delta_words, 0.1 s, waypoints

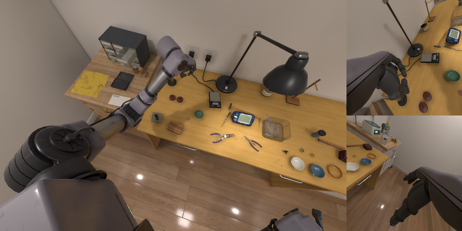R 482 587 -166, 12 99 7, 95 -10 -30, 96, tips 15 -12 123, 26 105 124, 5 106 125, -16 106 122, -40 102 103. L 71 547 495, -2 100 -1, -79 -2 -62, 0, tips 15 -36 108, 22 -55 109, 5 -44 68, -12 -41 61, -27 -38 55. Base. Camera 1547, 0 90 43, 100 0 0

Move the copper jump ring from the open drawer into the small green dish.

R left 1 away 2 tipaway 0 L up 1 away 1 tipaway 1t500496499i500502499m500500499r500500500l500500500 B495472478
